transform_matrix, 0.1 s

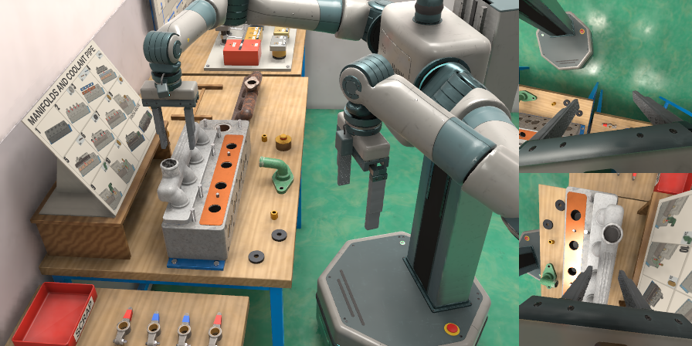R 684 -4 213, 0 0 -100, 96 -29 0, 62. L 354 401 289, 0 0 -100, -7 100 0, 128. Base. Camera 659 1167 970, -12 -79 -60, -98 18 -4
right matrix: 0.293 0.956 -0.001 0.684 0.956 -0.293 0.000 -0.004 0.000 -0.001 -1.000 0.213; gripper: 0.062
left matrix: -0.998 -0.070 -0.001 0.354 -0.070 0.998 0.002 0.401 0.001 0.002 -1.000 0.289; gripper: 0.128
base: 0.000 0.000 0.000

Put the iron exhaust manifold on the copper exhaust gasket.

right matrix: 0.293 0.956 -0.003 0.684 0.956 -0.293 -0.002 -0.004 -0.003 -0.003 -1.000 0.235
left matrix: -0.998 -0.070 -0.001 0.354 -0.070 0.998 0.003 0.402 0.001 0.003 -1.000 0.289
